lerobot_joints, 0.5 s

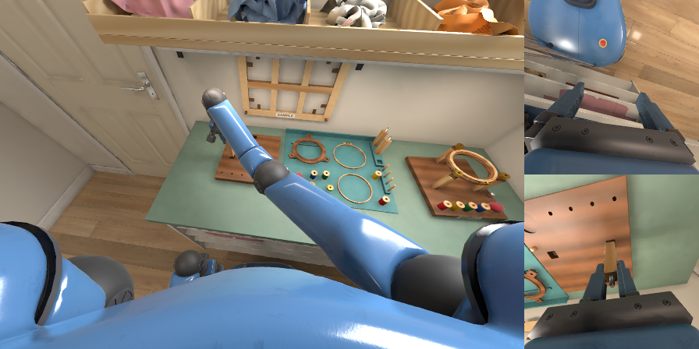R joints -35 59 49 -7 -101 42, 645 146 965, 17 -3 -98, 15 99 -1, 23. L joints -3 -46 136 0 -90 3, 161 212 737, 0 0 -100, 0 100 0, 94. Torso joints 612. Base. Camera 100 1 1525, 55 0 -84, 0 -100 0
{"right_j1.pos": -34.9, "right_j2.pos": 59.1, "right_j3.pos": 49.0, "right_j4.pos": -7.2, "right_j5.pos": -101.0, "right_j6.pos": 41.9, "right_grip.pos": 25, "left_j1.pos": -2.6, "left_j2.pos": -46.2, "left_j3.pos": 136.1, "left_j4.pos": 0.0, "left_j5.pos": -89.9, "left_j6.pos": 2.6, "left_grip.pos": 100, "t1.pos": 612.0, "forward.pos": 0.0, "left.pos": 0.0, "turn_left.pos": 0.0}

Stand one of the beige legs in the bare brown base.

{"right_j1.pos": -35.0, "right_j2.pos": 59.1, "right_j3.pos": 48.8, "right_j4.pos": -7.0, "right_j5.pos": -100.5, "right_j6.pos": 42.0, "right_grip.pos": 13, "left_j1.pos": -2.6, "left_j2.pos": -46.2, "left_j3.pos": 136.1, "left_j4.pos": 0.0, "left_j5.pos": -89.9, "left_j6.pos": 2.6, "left_grip.pos": 100, "t1.pos": 612.0, "forward.pos": 0.2, "left.pos": 0.0, "turn_left.pos": 0.0}
